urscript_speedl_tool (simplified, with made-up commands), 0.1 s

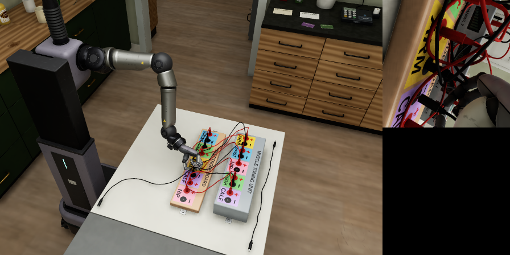R 17 1123 894, 7 53 -84, 100 0 8, 7, tips 14 25 91, 15 54 92, 5 36 62, -8 34 55. Base. Camera 1185, 0 69 72, 100 -1 0

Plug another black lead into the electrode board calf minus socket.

speedl(in_tool([0.001, 0.003, 0.005, 0.00, 0.00, 0.00]), a=5)
rq_move(248)
set_thumb([0.000, 0.000, 0.000])
set_index([0.002, -0.023, 0.001])
set_middle([0.000, 0.000, 0.000])
set_ring([0.000, 0.000, 0.000])
set_base([0.000, 0.000, 0.00])
